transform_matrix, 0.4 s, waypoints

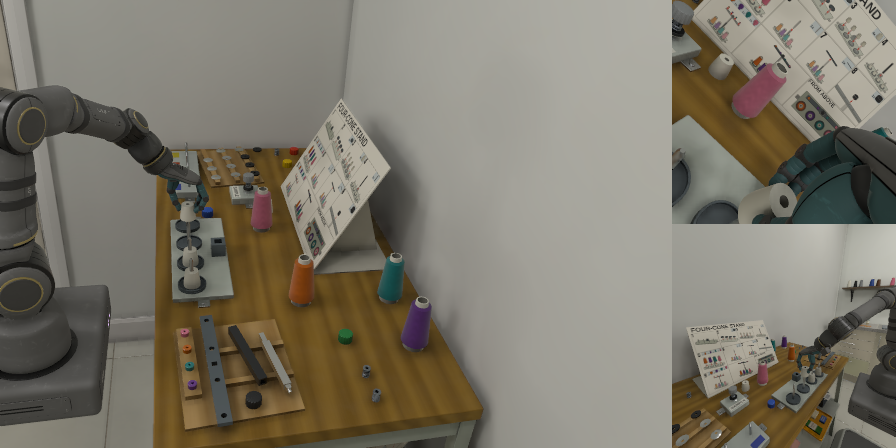R 341 290 110, 1 1 -100, 100 -5 1, 22, tips 14 23 104, 18 57 105, 4 58 105. Base. Camera 314 -892 780, 26 82 -51, 97 -24 10
matrix: 0.047 0.999 0.010 0.341 0.999 -0.047 0.013 0.290 0.014 0.009 -1.000 0.110; gripper: 0.022; thumb: 0.014 0.023 0.104; index: 0.018 0.057 0.105; middle: 0.004 0.058 0.105
base: 0.000 0.000 0.000

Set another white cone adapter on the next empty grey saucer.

matrix: 0.046 0.999 0.011 0.341 0.999 -0.047 0.014 0.290 0.015 0.010 -1.000 0.096; gripper: 0.007; thumb: 0.016 0.039 0.099; index: 0.017 0.046 0.102; middle: 0.003 0.053 0.103
